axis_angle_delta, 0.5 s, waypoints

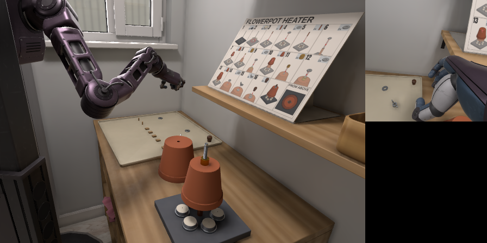R 288 -501 1096, 54 5 -84, 19 -98 6, 28, tips 13 11 91, 13 68 91, 5 36 62, -8 33 55, -18 33 50. Base. Camera -659 -603 1319, 93 5 -37, 7 -100 5

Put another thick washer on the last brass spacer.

position: 18.7 4.7 3.2; rotation: 0.04 0.10 0.99 22.5; gripper: 2.8; thumb: 0.0 0.0 0.0; index: 0.0 0.0 0.0; middle: 0.0 0.0 0.0; ring: 0.0 0.0 0.0; little: 0.0 0.0 0.0
base: 0.0 0.0 0.0
